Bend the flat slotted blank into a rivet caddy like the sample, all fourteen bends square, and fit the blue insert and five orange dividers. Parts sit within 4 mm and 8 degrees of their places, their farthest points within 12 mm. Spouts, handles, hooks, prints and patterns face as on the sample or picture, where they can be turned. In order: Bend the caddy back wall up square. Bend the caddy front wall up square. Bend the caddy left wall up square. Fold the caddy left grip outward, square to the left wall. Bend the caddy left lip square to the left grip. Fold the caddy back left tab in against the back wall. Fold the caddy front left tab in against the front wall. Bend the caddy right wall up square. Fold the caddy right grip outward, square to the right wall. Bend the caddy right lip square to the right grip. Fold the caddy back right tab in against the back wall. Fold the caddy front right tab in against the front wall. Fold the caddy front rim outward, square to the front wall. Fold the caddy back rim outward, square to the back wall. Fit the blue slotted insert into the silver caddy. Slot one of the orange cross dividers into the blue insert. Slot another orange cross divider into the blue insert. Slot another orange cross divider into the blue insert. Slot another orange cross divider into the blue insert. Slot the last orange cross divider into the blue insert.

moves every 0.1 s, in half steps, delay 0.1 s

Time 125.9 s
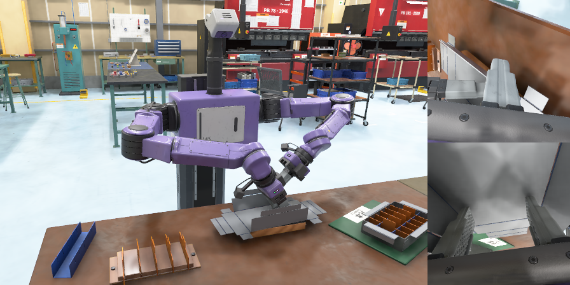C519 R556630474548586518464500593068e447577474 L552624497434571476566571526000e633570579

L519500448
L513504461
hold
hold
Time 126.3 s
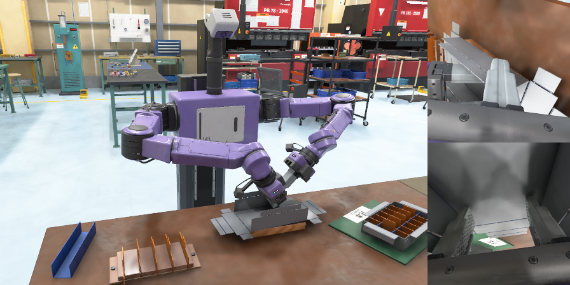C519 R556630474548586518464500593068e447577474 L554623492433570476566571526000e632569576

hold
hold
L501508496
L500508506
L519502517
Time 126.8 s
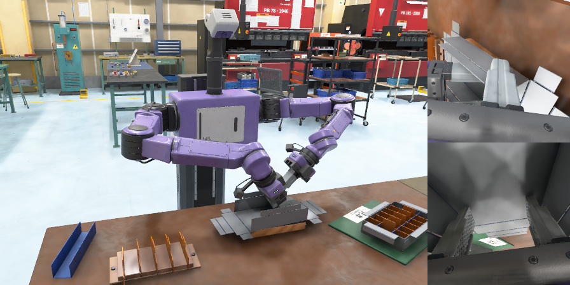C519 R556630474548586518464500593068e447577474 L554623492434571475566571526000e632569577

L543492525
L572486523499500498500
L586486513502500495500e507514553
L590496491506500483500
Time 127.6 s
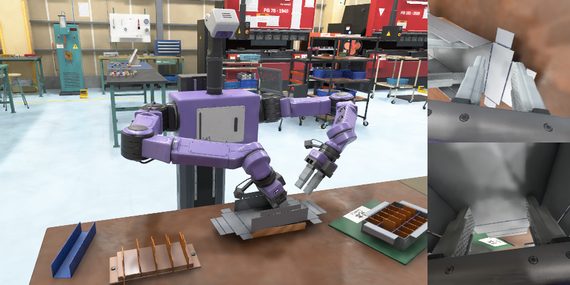C519 R556630474548586518464500593068e447577474 L578623490449583480578555531036e633567580

L551538454511500471500
L529552468
L511560479503500490500
L503548490
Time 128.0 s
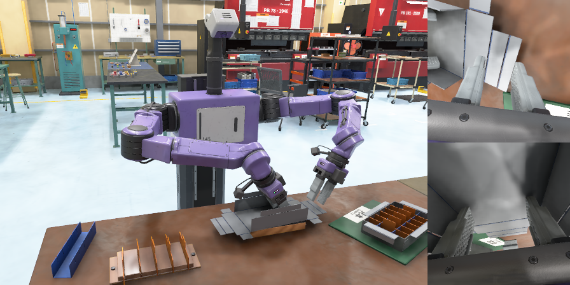C519 R556630474548586518464500593068e447577474 L584630485460590485584543533036e631566571

hold
hold
hold
hold
hold
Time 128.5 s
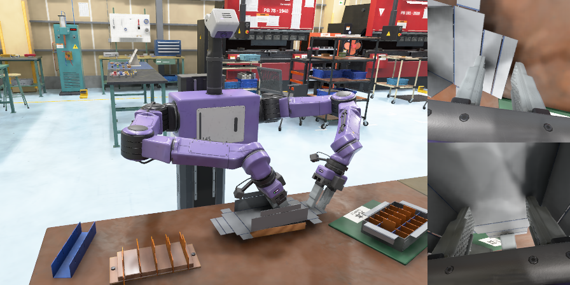C519 R556630474548586518464500593068e447577474 L584633484461591484584542533036e631566571

hold
L501504497
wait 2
L496502495
L491498493502502499500
L491488493
L494478494e499498496
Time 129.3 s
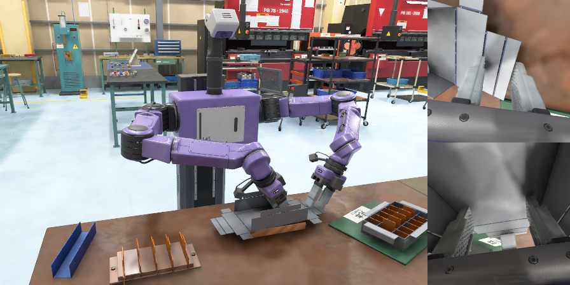C519 R556630474548586518464500593068e447577474 L582633484461591485585542532036e630566570

L494464494
L490452491
L483448489500500500500
L476446485501500497500
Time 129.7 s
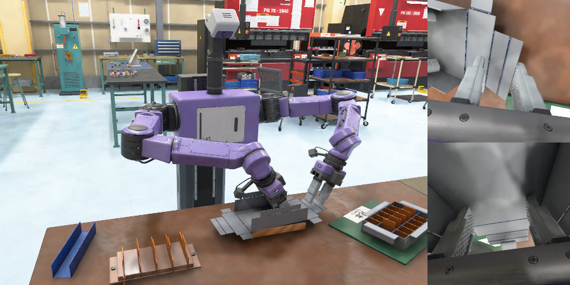C519 R556630474548586518464500593068e446577474 L581628484461591486585541533037e630565570

L466448483504500492500
L458452479505500485500
L451460477509500478500
L446468475509500473500
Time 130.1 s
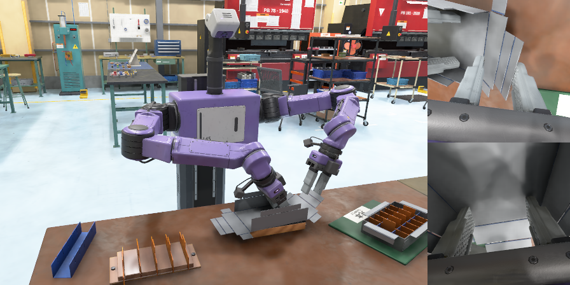C519 R556630474548586518464500593068e447577474 L576618482469594489588533534037e626557564

L444480474512500468500e444450429
L446490475513500465500
L454500478514500463500
L465508481513500465463
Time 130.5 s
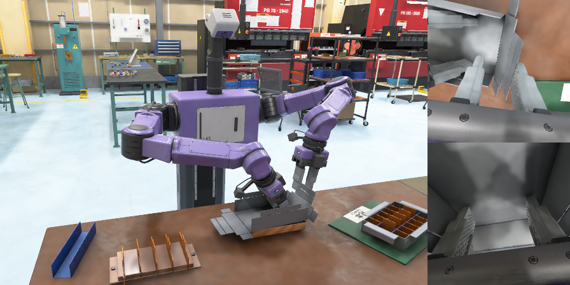C519 R556630474548586518464500593068e447577474 L568614479489599496593511535037e616548552

L478510487508500476500
L488512490
hold
L498512494499500504500
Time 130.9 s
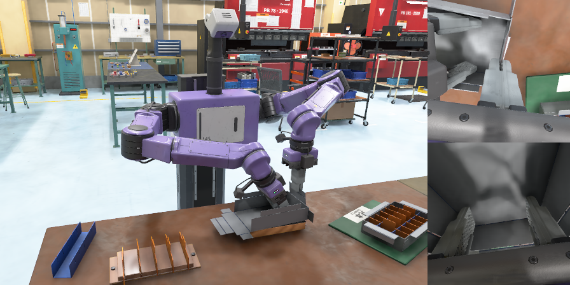C519 R556630474548586518464500593068e447577474 L566614478501600500593499536002e609544547

L503512497494500519500
L510512498489500534500
L513512502484500544500e572554557
L515512501484500549500e571562559
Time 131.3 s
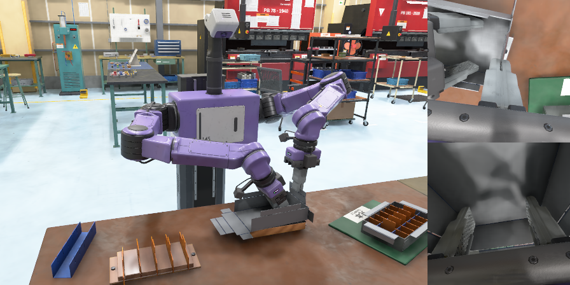C519 R556630474548586518464500593068e447577474 L566614478491599496593510535001e613546550

L515512501483500547500e564566560
L515512501485500546500
L515512501485500546500
L515512499485500546500
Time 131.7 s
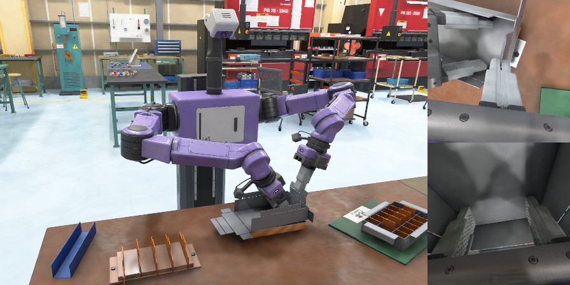C519 R556630474548586518465500593068e447577475 L568614479461591485585542532000e625558562

L513512500485500546500
L513512500485500546500
L513512500485500546500
L513512500484500544500
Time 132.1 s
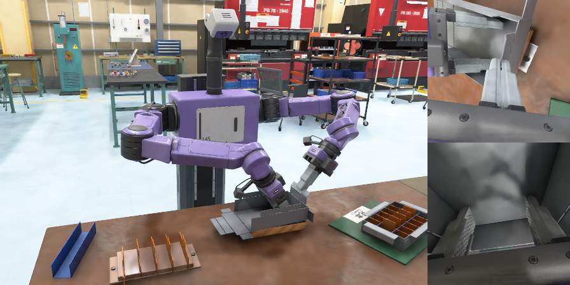C519 R556630474548586518465500594068e447577474 L569614479440577477572564527000e630565569

L511512500484500544500
L511512500484500544500
L510512498484500544500
L510512498485500542500
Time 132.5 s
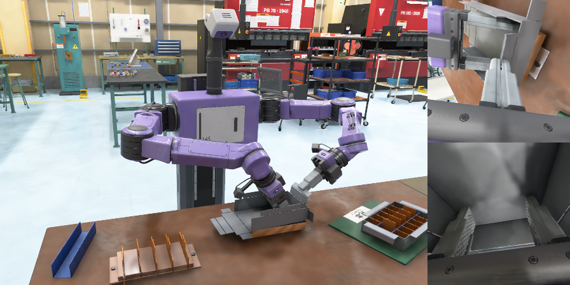C519 R556630474548586518465500594068e447577474 L570614479422556471552583519000e632573575

L510512498491500529500
L508510497
L506510498499500504500
hold
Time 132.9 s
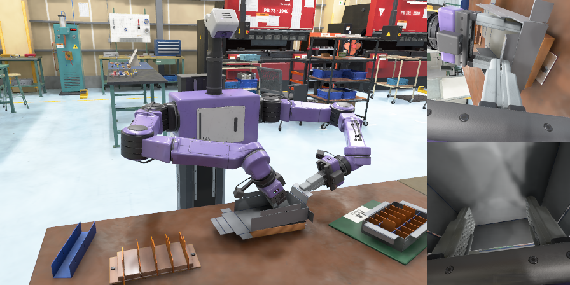C519 R556630474548586518465500594068e447577474 L570615480414540468538592514000e633579578

hold
hold
L505508496502500499513
hold
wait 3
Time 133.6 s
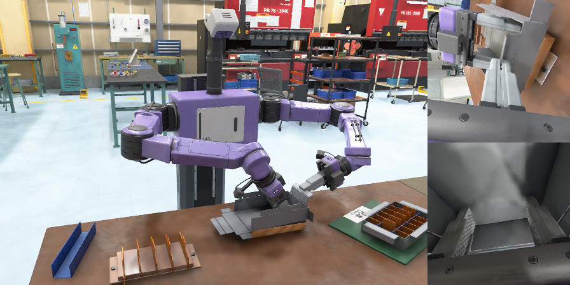C519 R556630474548586518465500594068e447577474 L570615480414540468537592514011e633579578

hold
L511498500
L528490507
L538484510502500495500e502496523
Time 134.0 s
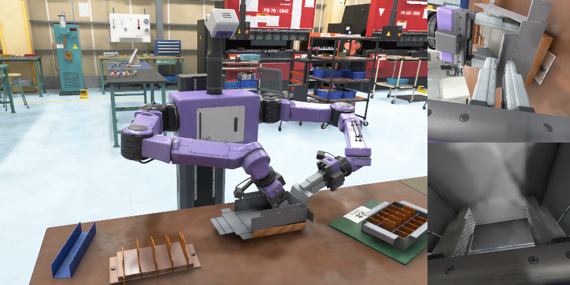C519 R556630474548586518465500594068e446577474 L571615480414540468538591514013e633579578

L532482507506500483500e503488514
L518484502511500471500
L503486497516500462500
L495488493518500457500
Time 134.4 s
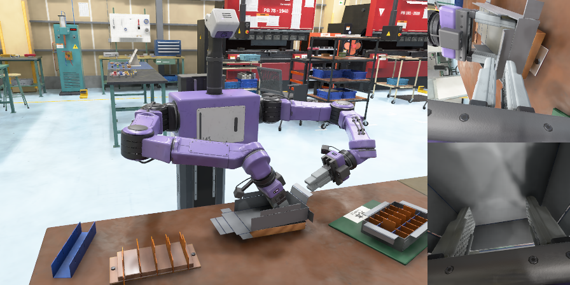C519 R556630474548586518465500594068e447577474 L576612482419550469547586518013e633575580

L493490492520500455500
L490492491517500453500
L490498491517500453500
L488504490517500453500
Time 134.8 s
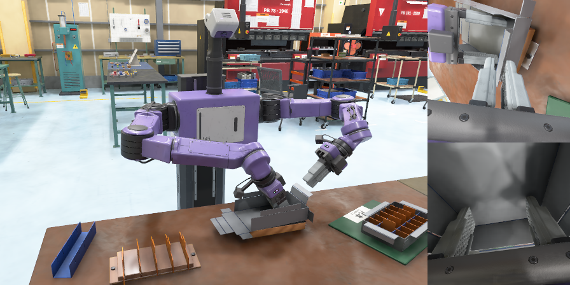C519 R556630474548586518465500594068e447577474 L574610481435573476568569526013e631567574

L488508490517500453500
L485510488519500453500e467450438
L485512488520500455500e462452437
L485512488520500455500e457454435
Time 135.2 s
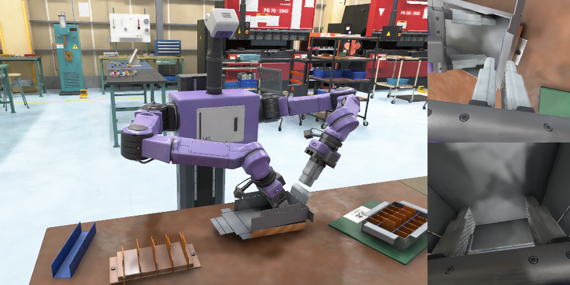C519 R556630474548586518465500594068e446577474 L571610480458589484584545532013e626559564

L483510489518500455500
L486508490517500453500
L488510491517500453500
L490516491515500460500
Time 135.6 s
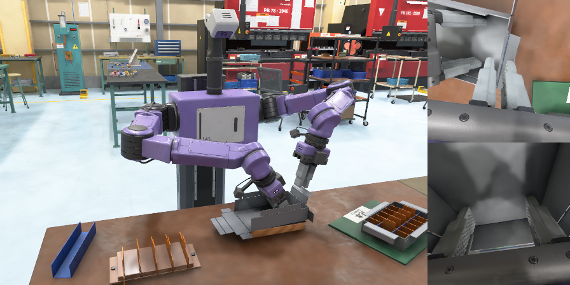C519 R556630474548586518465500594068e447577474 L568611479480598493591521535013e620552556

L491526493511500472500
L495532493505500485500
L503534497
L510530498
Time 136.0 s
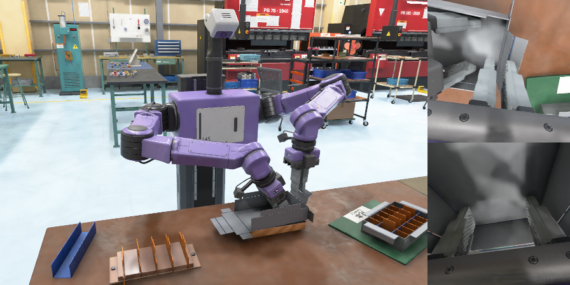C519 R556630474548586518465500594068e447577474 L566615478499600500593501536013e611547548

L515534501e513520502
L520540503503500501500
R501534502499498504500 L520548503
L515552501
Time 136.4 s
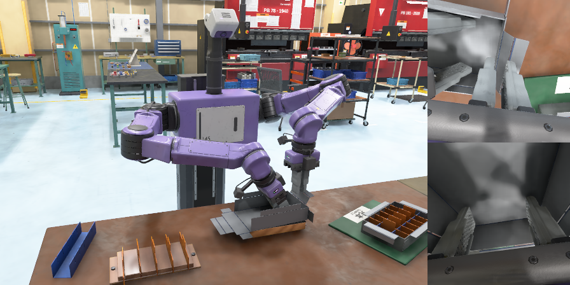C519 R556630474548586518465500594068e447577474 L569617479501600500593499535014e613548548

L506552498
L498544494
hold
hold
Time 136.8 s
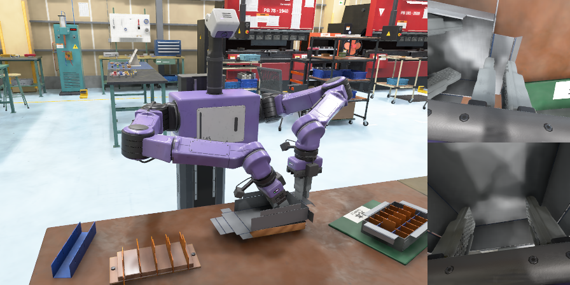C519 R556630474548586518465500594068e447577474 L571621480501600500593499535013e614550548

hold
L498512494
L498500494
L498496494
L498494494499500503540
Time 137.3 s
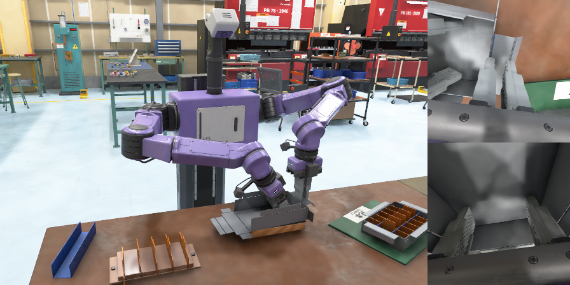C519 R556630474548586518465500594068e447577474 L570621480501600501593499536013e614549548

L501496496499500503540
R500534500 L503502497500500500540
L503516497502500499513
L503530497502500495500e498514490
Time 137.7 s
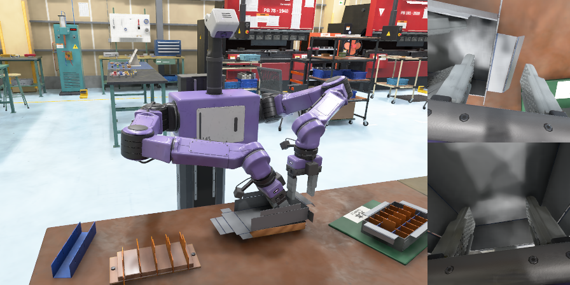C519 R556630474548586518465500594068e447577475 L570620480500600500594500535062e614549549

L503538497
L503538497
L503530497
L503520497502500499474
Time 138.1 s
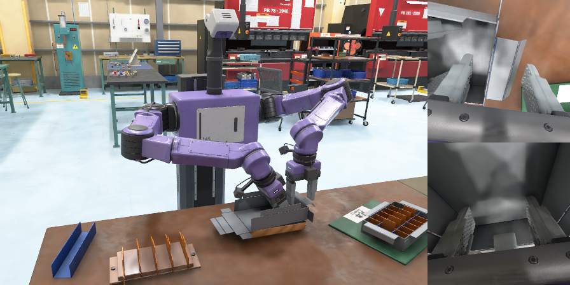C519 R556630474548586518465500594068e447577474 L570625480502600501593498536064e614551547

hold
L502508495
L498506494501500502483
hold
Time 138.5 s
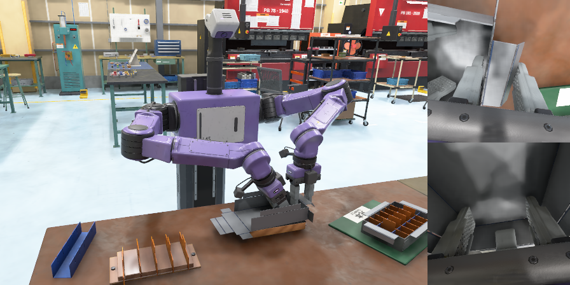C519 R556630474548586518465500594068e447577474 L571627480503600501593497535031e614552547

hold
hold
L503504497500500500500
L502504495500500500495
hold
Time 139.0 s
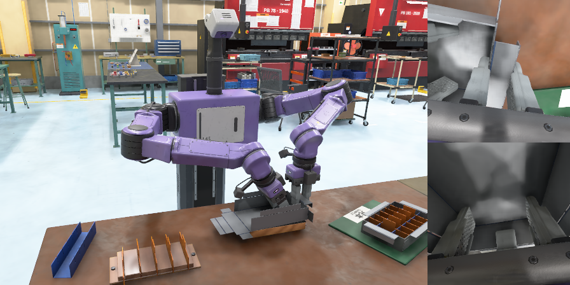C519 R556630474548586518465500594068e447577474 L570627480502600501594498535026e614552547

hold
hold
L502504495500500500513
hold
hold
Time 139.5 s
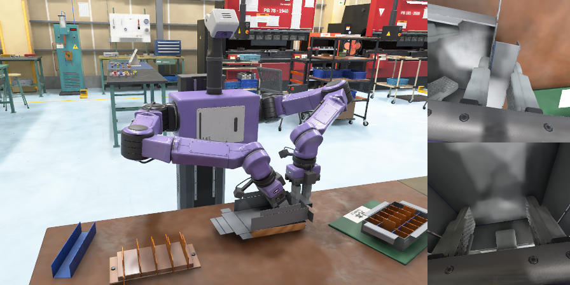C519 R556630474548586518465500594068e447577474 L570627480502600501594498535034e614552547

L503502497
L503498497
L503478497501500502500
L502456495499500504500
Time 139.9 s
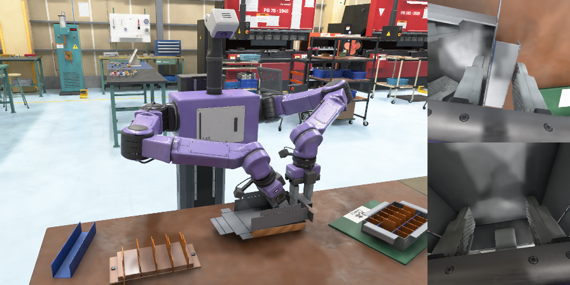C519 R556630474548586518465500594068e447577474 L570626480502600501594498535039e614552547

L506446487498500507500
L511454477498500507500e503494508
L522474456498500511500
L532492435495500515461
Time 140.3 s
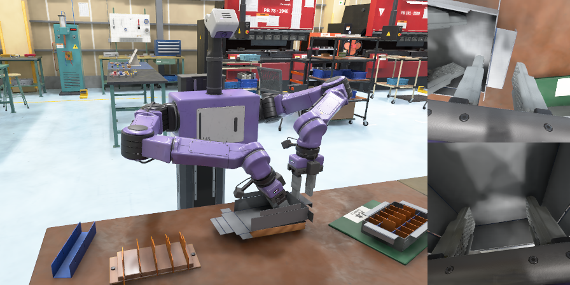C519 R556630474548586518465500594068e447577474 L571618478499600500594501535039e614549549

L542504417494500519500
L544512411492500520500e496544472
L540526422494500517500
L531542438494500513500
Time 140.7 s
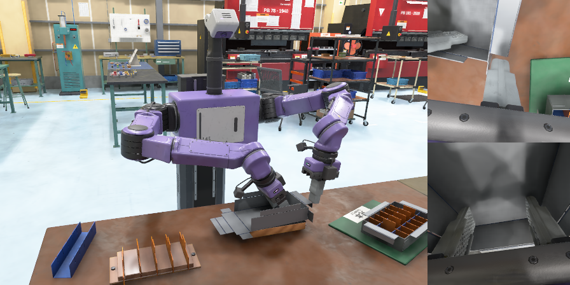C519 R556630474548586518465500594068e447577474 L578619464487599496593514535000e613556544

L518558462
L507566478
L491554486499500503500
L478530487
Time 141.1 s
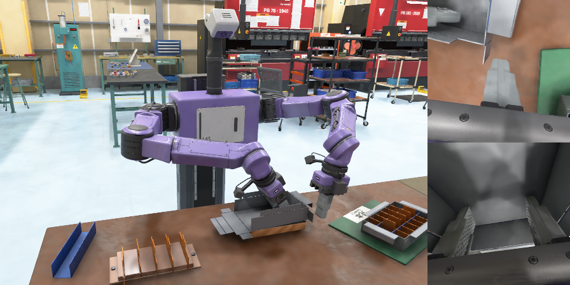C519 R556630474548586518465500594068e447577474 L579628459484599495592517535000e612561541

L469512486
L464504490
L457504492e487500488
L451504499e490500491
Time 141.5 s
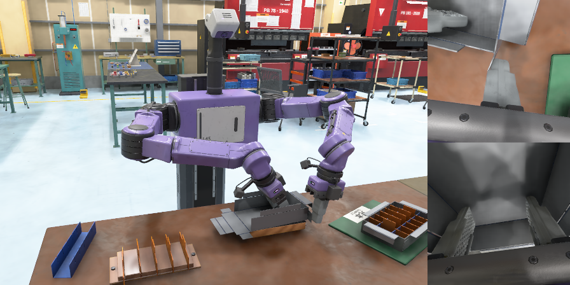C519 R556630474547586518465500594068e447577474 L575629458484599494592517535000e610561539

L455504504
L460504506
L467504510
L479504514
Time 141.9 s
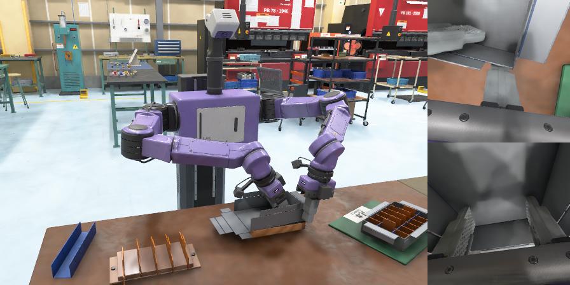C519 R555630474548586517465500594068e446576474 L570629459485599494592516535000e609561538

hold
hold
L487504505
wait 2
L491504493
L496500484
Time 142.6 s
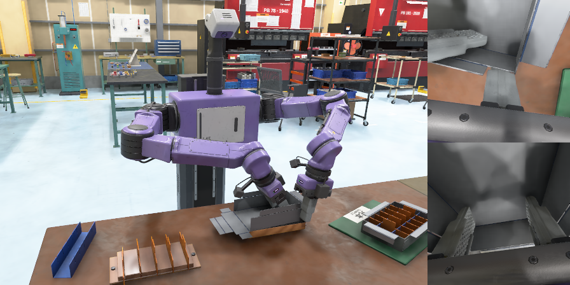C519 R555630474547586518464500593068e446576474 L569629460484599494592517534000e610560539

L505478483
L522452490
L530436500e511478517
L530436512
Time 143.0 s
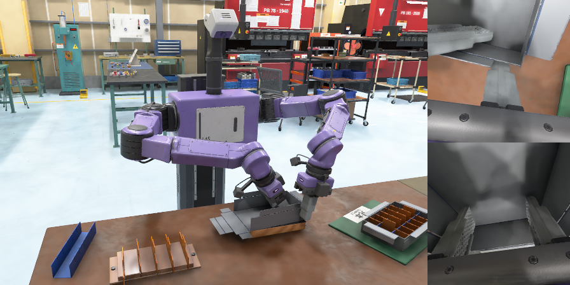C519 R555630474548586518464500593068e447577475 L569624459484598494592518534000e609558539

L515456531
L504476552
L489494581
L481500605e547482570
